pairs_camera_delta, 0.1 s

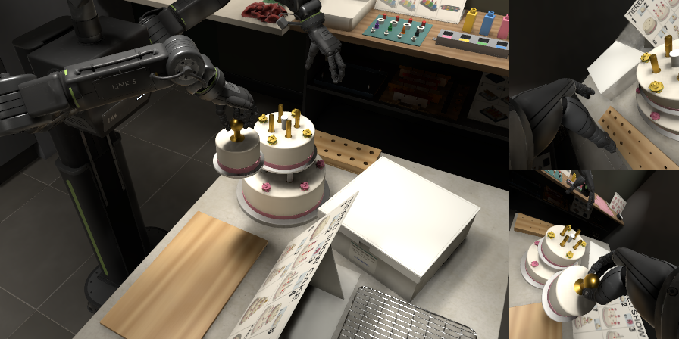R -39 -95 937, 2 75 67, 93 -26 27, 22, tips 13 23 104, 20 57 105, 5 57 104, -9 35 47, -18 35 43. L 180 -258 1180, 2 74 67, -71 -46 53, 81, tips 12 11 103, 20 -89 104, 6 -90 105, -8 -34 56, -18 -33 50. Base. Camera 1811, -2 -74 -67

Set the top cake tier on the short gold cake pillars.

R: position x=+28 y=-47 z=+11 rotation rx=+0.1 ry=+0.2 rz=-0.3 grip=-15 thumb thumb_x=+1 thumb_y=+15 thumb_z=-4 index index_x=-1 index_y=-7 index_z=-2 middle middle_x=+0 middle_y=-6 middle_z=-2 ring ring_x=+0 ring_y=+0 ring_z=+0 little little_x=+0 little_y=+0 little_z=+0 | L: position x=+0 y=+0 z=+0 thumb thumb_x=+0 thumb_y=+0 thumb_z=+0 index index_x=+0 index_y=+0 index_z=+0 middle middle_x=+0 middle_y=+0 middle_z=+0 ring ring_x=+0 ring_y=+0 ring_z=+0 little little_x=+0 little_y=+0 little_z=+0 | base forward=+0 left=+0 turn_left=+0.0
